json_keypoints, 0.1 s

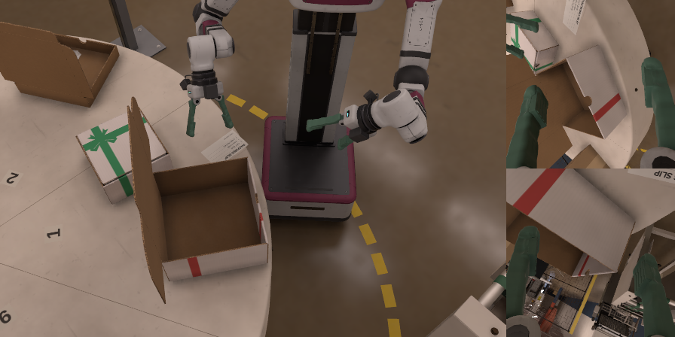R 375 -323 171, 63 12 -77, -48 84 -26, 100. L 436 -18 244, -15 -66 -74, -2 75 -67, 100. Camera 1183 -148 1272, -53 -4 -85, -6 100 -1
{"right": {"points": [300.0, -336.9, 263.1, 403.9, -372.8, 186.2, 346.1, -272.4, 154.9]}, "left": {"points": [453.2, 61.6, 332.3, 434.7, 27.1, 203.9, 436.8, -62.4, 283.9]}}

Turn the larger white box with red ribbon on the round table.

{"right": {"points": [296.6, -327.0, 259.3, 383.7, -376.4, 170.0, 346.3, -263.9, 151.8]}, "left": {"points": [453.3, 61.7, 332.1, 434.6, 27.0, 203.9, 436.9, -62.4, 283.9]}}
